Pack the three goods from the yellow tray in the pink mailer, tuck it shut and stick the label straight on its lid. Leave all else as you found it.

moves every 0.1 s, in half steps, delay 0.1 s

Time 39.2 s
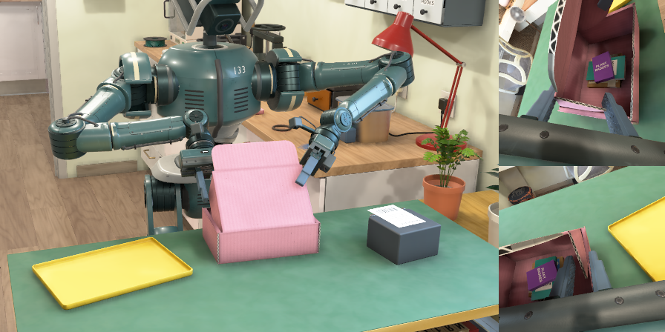C520 R486655619522557421403501474022e400630650 L534652629452556432480568570063e605600722

R484474533
R477470537501498503500
R461470521505488508500
R441474492509476515500
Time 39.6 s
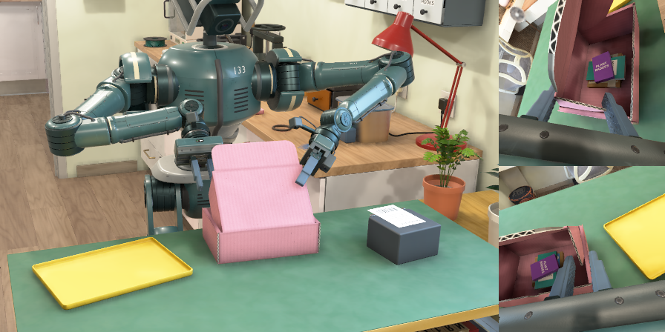C520 R482650626523558422404500472022e398628651 L534652629452556432480568570063e605600722

R446470469516464524500
R478458463519452530500
R508446465519448533500
R520440468520446536500
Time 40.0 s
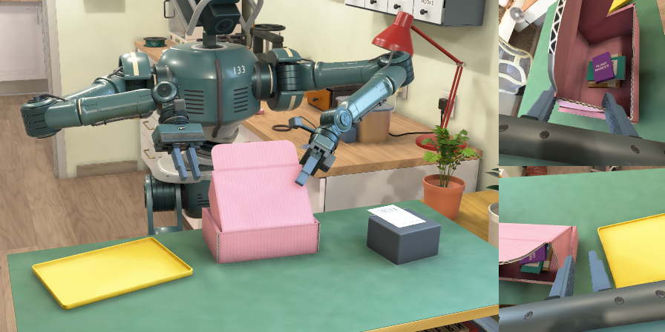C520 R474642620531571437417488446022e383620657 L533652629452556432480568570063e605600722

R523440470521444534500
R522440469521444534500
R526448476521444534540
R537458485521444534540
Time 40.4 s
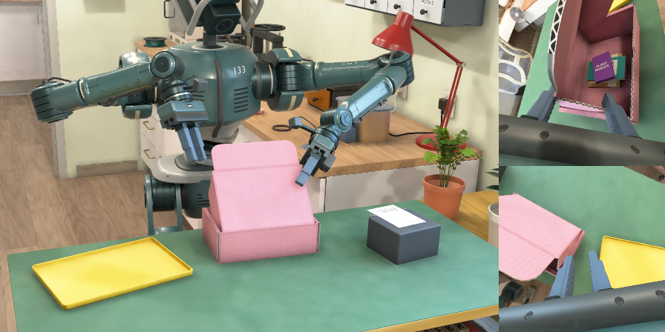C520 R478629613532587462449482416022e391609652 L534652629452556432480568571063e605600722

R553474495520446536540
R571488504520446536532
R581498510518446535500
R581502513519446533500e641460505
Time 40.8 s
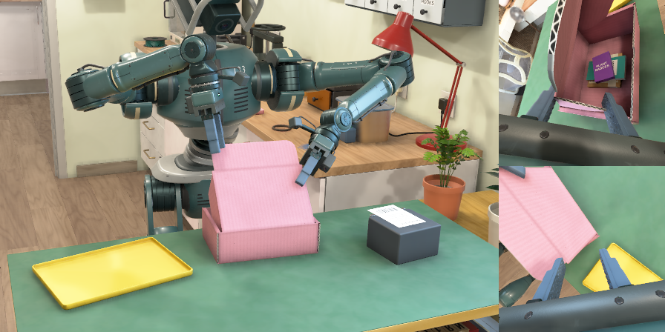C520 R491624613519597488492489401056e413600647 L534652629452556432480568571063e605600722

R574506517517452529500e628456518
R558506520514464523500e605464525
R539512524508476514500e562482517
R520518531503488507500
